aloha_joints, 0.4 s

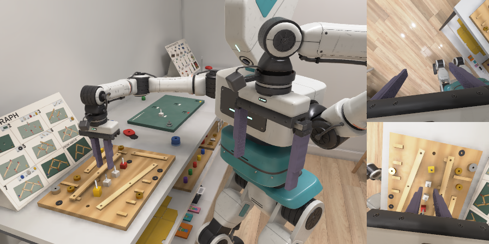R joints 87 43 -77 83 -93 102 1, 526 -268 886, -1 0 -100, 62 -78 -1, 32. L joints -9 138 37 105 -39 94 -143, 350 269 1107, 0 0 -100, 0 -100 0, 128. Torso joints 270. Base. Camera 755 585 1442, -50 -75 -43, -83 56 -2
[-0.158, 2.414, 0.643, 1.828, -0.672, 1.641, -2.494, 1.00, 1.521, 0.757, -1.336, 1.457, -1.623, 1.776, 0.018, 0.25, 0.270, 0.000, 0.000, 0.000]

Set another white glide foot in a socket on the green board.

[-0.159, 2.413, 0.643, 1.827, -0.672, 1.642, -2.495, 1.00, 1.516, 0.740, -1.338, 1.439, -1.635, 1.759, 0.014, 0.25, 0.270, 0.000, 0.000, 0.000]
